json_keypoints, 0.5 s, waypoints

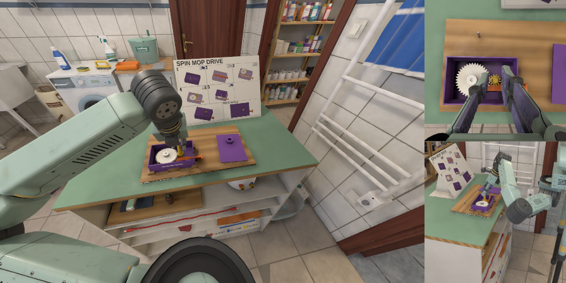R 610 21 92, 45 -3 -89, -2 -100 2, 22. Camera 237 -18 425, 72 -16 -68, -22 -98 0
{"arm": {"points": [555.4, 23.8, 198.9, 610.0, 41.7, 91.5, 609.2, -0.2, 92.3]}}

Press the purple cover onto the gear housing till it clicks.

{"arm": {"points": [567.6, -35.4, 236.0, 617.8, -4.1, 128.3, 623.8, -56.7, 128.8]}}
